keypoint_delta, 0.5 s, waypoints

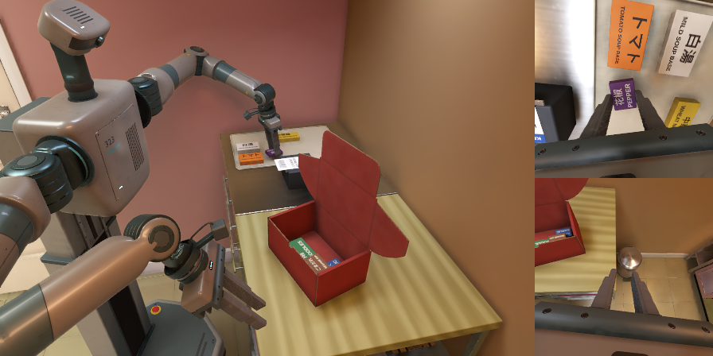R -30 593 418, 61 79 2, 4 0 -100, 30. L 16 772 1354, 15 99 7, -44 0 90, 47. Base. Camera 1745, -1 56 83, 100 2 0

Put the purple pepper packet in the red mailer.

R500500500 L490410418501500495497499503 B500500500
